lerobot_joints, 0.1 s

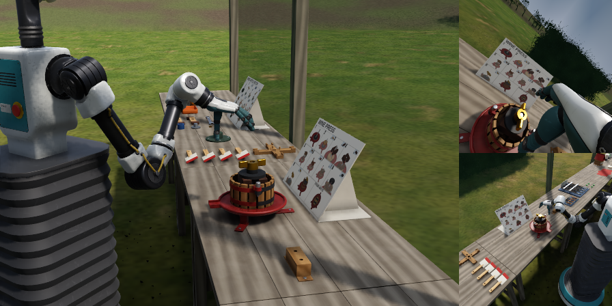R joints 19 15 123 -22 -102 34, 449 -382 296, 18 -19 -97, 67 -69 26, 96, tips 15 -12 123, 21 106 124, 4 106 125, -12 107 122, -27 101 104. Torso joints 438. Base. Camera -885 -1267 684, 80 54 -28, 56 -83 -1
{"j1.pos": 18.8, "j2.pos": 14.6, "j3.pos": 122.8, "j4.pos": -21.6, "j5.pos": -101.7, "j6.pos": 33.8, "grip.pos": 100, "thumb_x.pos": 14.9, "thumb_y.pos": -11.9, "thumb_z.pos": 122.9, "index_x.pos": 20.8, "index_y.pos": 105.8, "index_z.pos": 124.2, "middle_x.pos": 3.9, "middle_y.pos": 106.3, "middle_z.pos": 125.4, "ring_x.pos": -12.5, "ring_y.pos": 106.8, "ring_z.pos": 121.7, "little_x.pos": -27.3, "little_y.pos": 101.4, "little_z.pos": 103.8, "t1.pos": 438.2, "forward.pos": 0.0, "left.pos": 0.0, "turn_left.pos": 0.0}

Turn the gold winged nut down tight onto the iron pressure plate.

{"done": true}
